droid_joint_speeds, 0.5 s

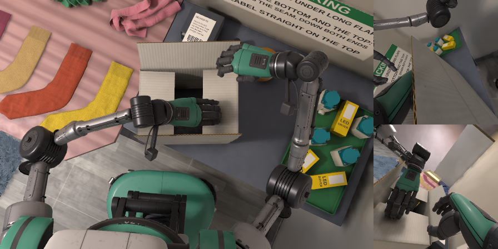R joints 56 38 -12 84 96 -101 -45, 511 -220 323, 2 30 -95, 20 93 30, 36, tips 15 19 125, 21 70 125, 4 70 126, -12 71 122, -27 73 109. L joints 63 14 -58 106 64 -80 -13, 402 -117 219, 14 0 -99, -6 100 -1, 96, tips 15 37 106, 21 -130 107, 4 -131 108, -13 -131 105, -31 -125 83. Torso joints 286. Base. Camera 269 -131 1199, 12 2 -99, 8 -100 -1

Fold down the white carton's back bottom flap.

[0.71, -0.37, -0.45, -0.79, -0.58, 0.19, 0.30, 0.85, 0.000, 0.013, 0.000, 0.000, -0.007, 0.000, 0.000, -0.009, -0.002, 0.000, -0.009, 0.000, 0.000, -0.007, 0.000, 0.00, 0.00, 0.00, 0.00, 0.00, 0.00, 0.00, 0.00, 0.000, 0.000, 0.000, 0.000, 0.000, 0.000, -0.001, 0.002, 0.002, 0.000, 0.000, 0.000, 0.000, 0.000, 0.000, 0.000, 0.000, 0.000, 0.000]
